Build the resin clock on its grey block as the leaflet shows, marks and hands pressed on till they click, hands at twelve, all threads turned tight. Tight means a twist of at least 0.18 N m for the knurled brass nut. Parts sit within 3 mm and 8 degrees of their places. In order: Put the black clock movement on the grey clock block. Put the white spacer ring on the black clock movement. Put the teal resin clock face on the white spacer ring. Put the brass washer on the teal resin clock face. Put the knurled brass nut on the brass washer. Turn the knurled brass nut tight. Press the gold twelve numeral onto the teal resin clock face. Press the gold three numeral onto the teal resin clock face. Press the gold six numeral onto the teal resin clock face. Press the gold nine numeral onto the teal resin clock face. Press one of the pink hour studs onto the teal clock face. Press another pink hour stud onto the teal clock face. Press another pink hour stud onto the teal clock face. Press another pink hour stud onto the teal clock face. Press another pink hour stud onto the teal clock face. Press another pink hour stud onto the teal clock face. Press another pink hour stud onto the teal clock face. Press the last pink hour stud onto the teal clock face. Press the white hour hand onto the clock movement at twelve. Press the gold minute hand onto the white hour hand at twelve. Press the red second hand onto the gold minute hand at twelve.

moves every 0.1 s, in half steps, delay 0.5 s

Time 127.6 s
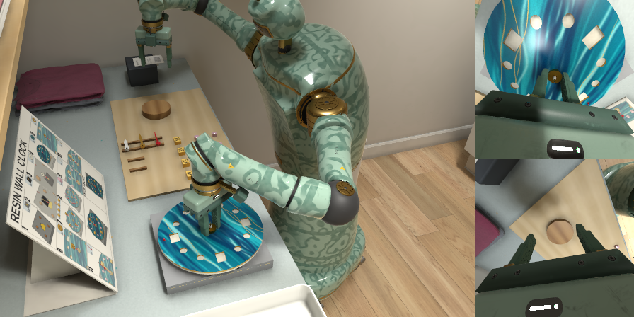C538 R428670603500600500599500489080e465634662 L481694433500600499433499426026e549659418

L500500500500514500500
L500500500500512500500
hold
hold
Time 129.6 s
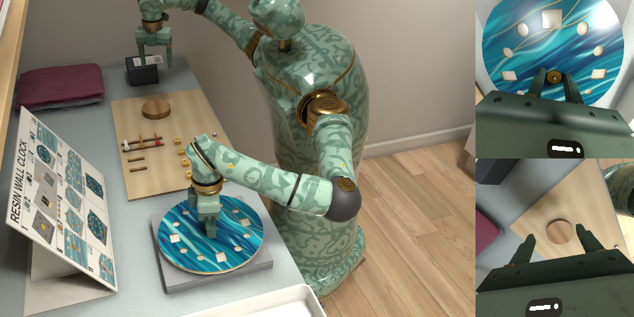C538 R428670603500600500599500489080e465634662 L481694433501600500517500401036e550656418

L500500500500502500464
hold
hold
hold
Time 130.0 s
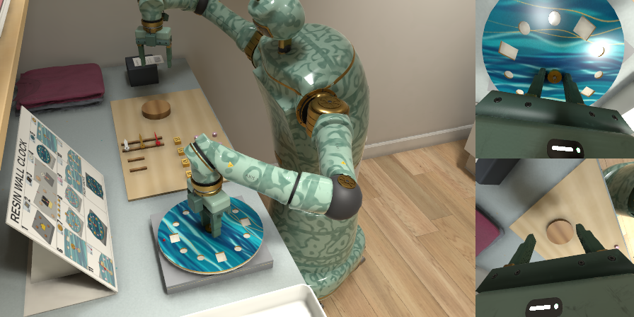C538 R428671603500600500599500489080e465634662 L481694433501600500559499419036e550655418

hold
hold
L500500500500508500500
L500500500500516500500
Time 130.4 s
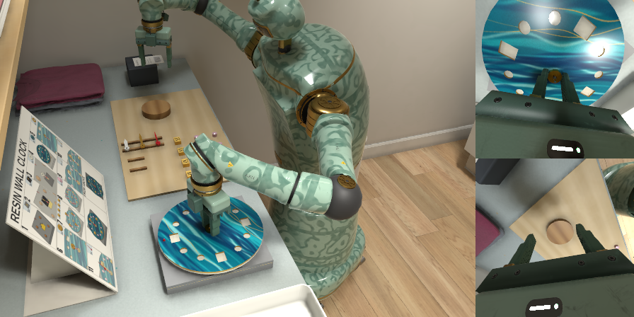C538 R428670603500600500599500489080e465634662 L481694433501600500559499419026e550655418

L502500501500520500500
L502500501500520500500
L500500500500518500500
L500500500500518500500
L502500501500518500500
L502500501500518500500
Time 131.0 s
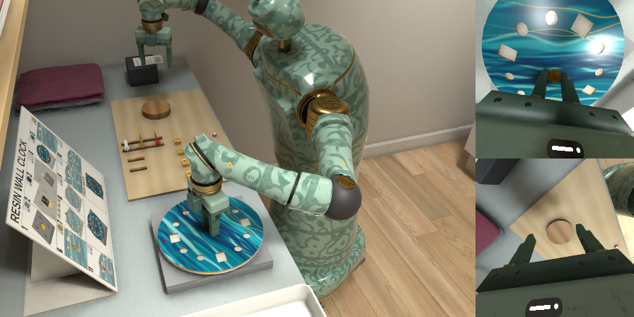C538 R428670603500600500599500489080e465634662 L481694433501600500552499415025e550655418

L500500500502518501500
L500500500500518500500
L500500500500520500500
L500500500500498500500
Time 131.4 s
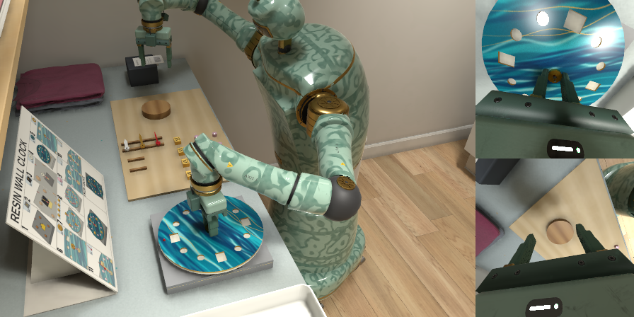C538 R428670603500600500599500489080e465634662 L481694433501600499538499408024e549656418

hold
hold
hold
hold
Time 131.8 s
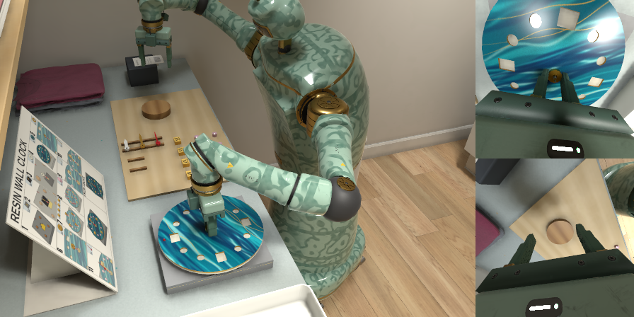C538 R428670603500600500599500489080e465634662 L481694433501600500528499404024e549656418

hold
L500498500500508500500
L500498500499514502500
L502498501499512502500
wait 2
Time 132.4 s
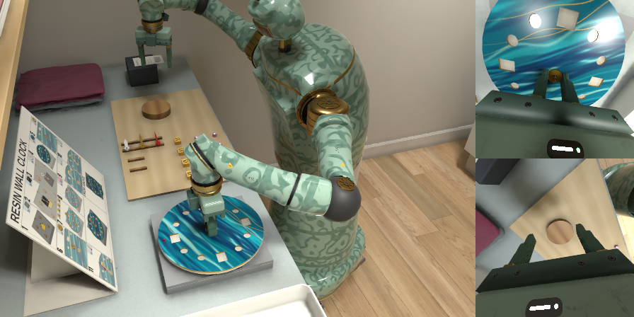C538 R428670603500600500599500489080e465634662 L481694433501600500531500405024e549656418

hold
L502498501500510500500
L500498500500516500500
L502498501500514500500
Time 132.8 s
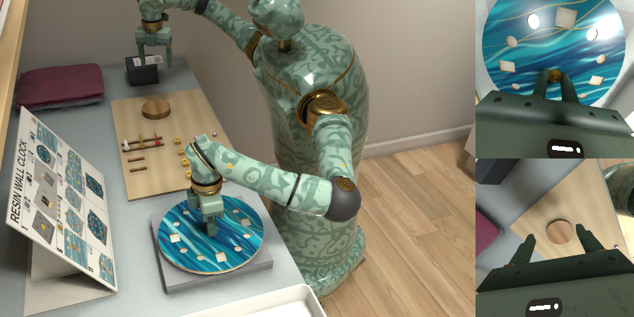C538 R428670603500600500599500489080e465634662 L481694433500600500525500403024e550657418

hold
hold
L502498501500504500513
hold
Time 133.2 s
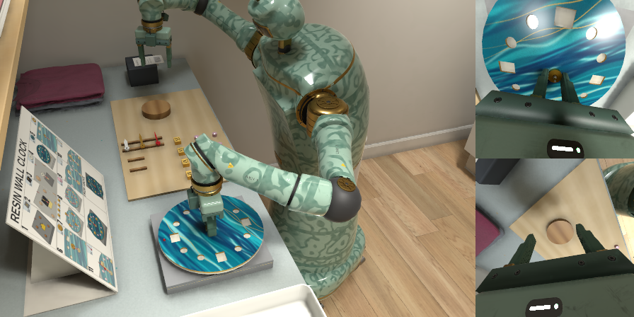C538 R428670603500600500599500489080e465634662 L481694433500600500523500403024e550657418

hold
hold
L500484500
L500458504
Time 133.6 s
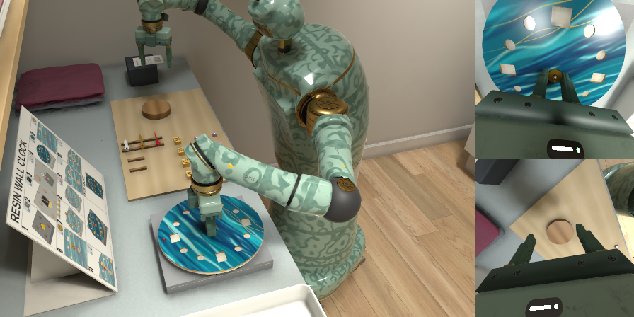C538 R428671603500600500599500489080e465634662 L481694433500600500519500402025e550657418

L496446519500486500506
L490450538498462499500
L483466557498440499500
L478484570498424499500
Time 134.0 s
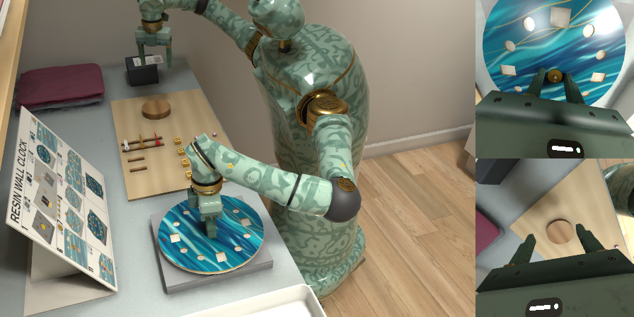C538 R428671603500600500599500489080e465634662 L481694433501600500517500401038e549656418

L478494578500416500500
L478498582500414500500
L478498582500414500500
L475498583500414500500
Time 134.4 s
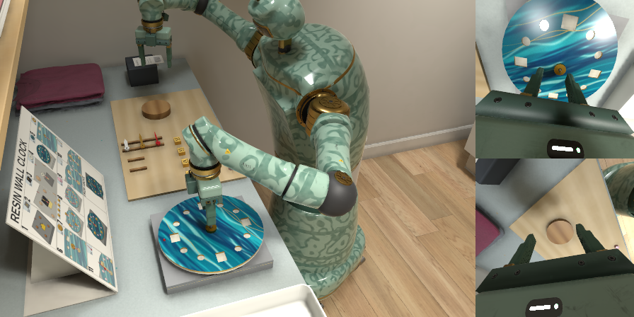C538 R428670603500600500599500489080e465634662 L479683439501600499536499407044e544650419

L475498583499414502500
L476498581499414502500
L477498584500412500500
L475498583500414500500
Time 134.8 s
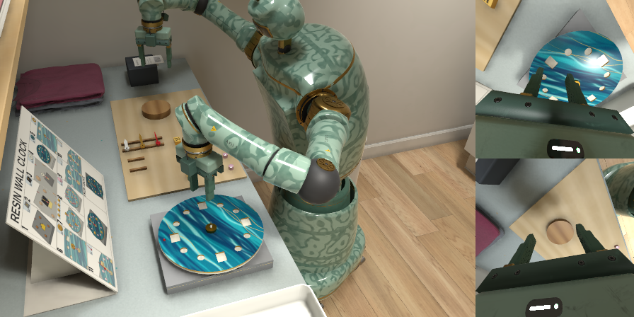C538 R428671603500600500599500489080e465634662 L475682454501600500579499439044e536646421

L475498585499414502500
L475498583499414502500
L476498581499414502500
L476498581501414503500
